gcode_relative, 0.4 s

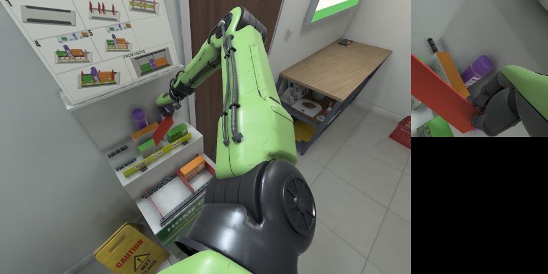R 526 -524 1152, 6 -16 -99, 99 17 3, 0, tips 15 39 124, 23 52 125, 6 51 124, -10 42 56. Base. Head -62 48. Camera 87 -70 1671, 32 -59 -74, -88 -47 0

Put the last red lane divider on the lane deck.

G91 G1 X-16.0 Y56.4 Z0.6 A-0.1 B2.6 C19.3 S0.0
